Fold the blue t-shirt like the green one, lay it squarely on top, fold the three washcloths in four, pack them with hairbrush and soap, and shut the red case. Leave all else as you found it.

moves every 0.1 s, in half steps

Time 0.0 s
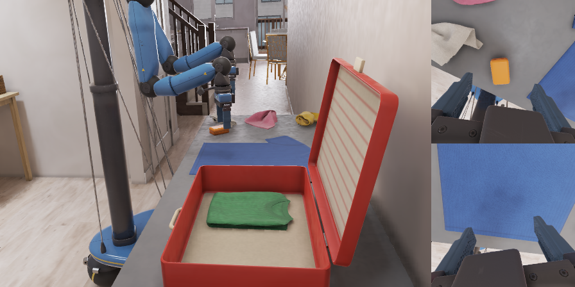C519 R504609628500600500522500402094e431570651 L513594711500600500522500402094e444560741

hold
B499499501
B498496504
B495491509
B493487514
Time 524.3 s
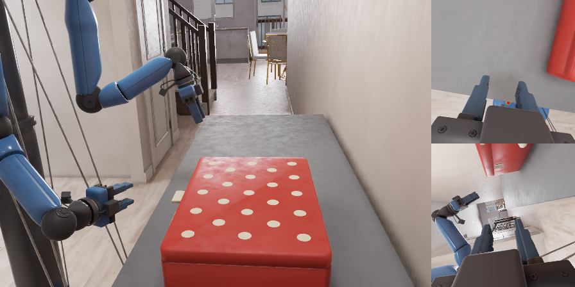C519 R436614492548511587495599490036e357563483 L483591585531595496489500401044e392565574

hold
hold
hold
hold
hold
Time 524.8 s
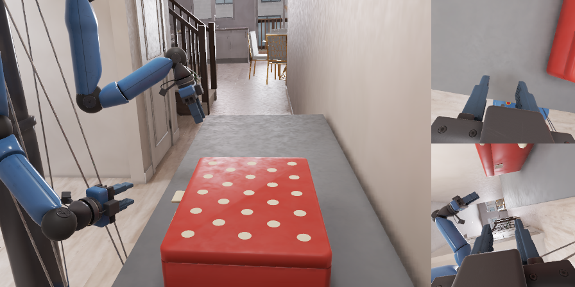C519 R436614492548511587495599490036e357563483 L484591585531595496489500401044e392565574

hold
hold
hold
hold
hold
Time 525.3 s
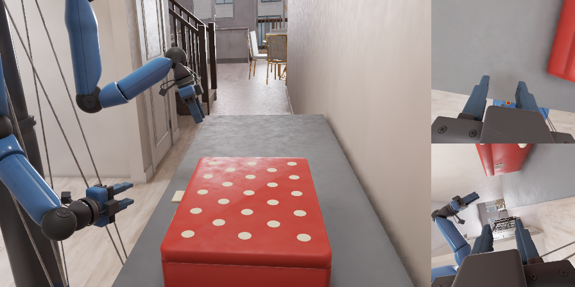C519 R436614492548511587495599490036e357563483 L484591585531595496489500401044e392565574

done
